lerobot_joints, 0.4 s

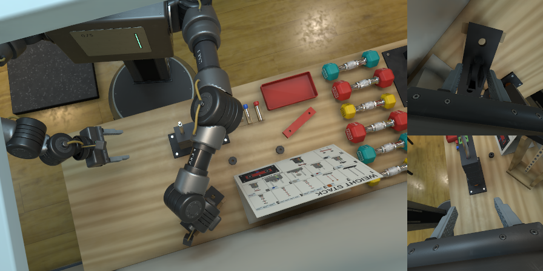R joints 116 27 -104 113 -35 26 -89, 449 1 286, -13 63 -76, 98 21 0, 72. L joints 115 8 -135 53 -72 44 -92, 669 237 224, 0 0 -100, -70 -71 0, 48. Torso joints 696. Base. Camera 628 241 1311, -18 2 -98, 7 100 0
{"right_j1.pos": 116.2, "right_j2.pos": 26.9, "right_j3.pos": -104.4, "right_j4.pos": 113.0, "right_j5.pos": -35.4, "right_j6.pos": 26.3, "right_j7.pos": -88.8, "right_grip.pos": 65, "left_j1.pos": 114.9, "left_j2.pos": 8.0, "left_j3.pos": -134.8, "left_j4.pos": 53.1, "left_j5.pos": -72.0, "left_j6.pos": 43.7, "left_j7.pos": -92.5, "left_grip.pos": 44, "t1.pos": 695.8, "forward.pos": 0.0, "left.pos": 0.0, "turn_left.pos": 0.0}

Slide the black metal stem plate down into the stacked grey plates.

{"right_j1.pos": 116.2, "right_j2.pos": 26.9, "right_j3.pos": -104.4, "right_j4.pos": 113.0, "right_j5.pos": -35.4, "right_j6.pos": 26.2, "right_j7.pos": -88.8, "right_grip.pos": 65, "left_j1.pos": 114.8, "left_j2.pos": 7.9, "left_j3.pos": -134.9, "left_j4.pos": 52.8, "left_j5.pos": -72.0, "left_j6.pos": 43.9, "left_j7.pos": -92.6, "left_grip.pos": 0, "t1.pos": 695.7, "forward.pos": -0.1, "left.pos": 0.0, "turn_left.pos": 0.0}
